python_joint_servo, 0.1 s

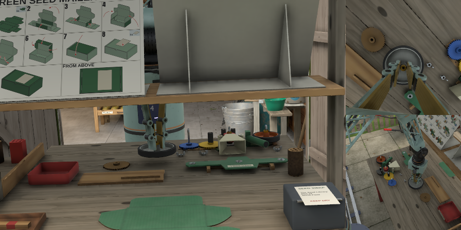R joints -5 45 113 0 21 -32, 742 57 925, 1 0 -100, -59 80 0, 21. Torso joints 231. Camera 2398 171 1363, -98 -3 -21, -2 100 -5
arm.servo_j([-0.079, 0.794, 1.968, 0.002, 0.371, -0.560])
arm.gripper.move(0.021)
torso.move(0.231)

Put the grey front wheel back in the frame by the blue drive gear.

arm.servo_j([-0.093, 0.741, 1.987, 0.002, 0.413, -0.580])
arm.gripper.move(0.000)
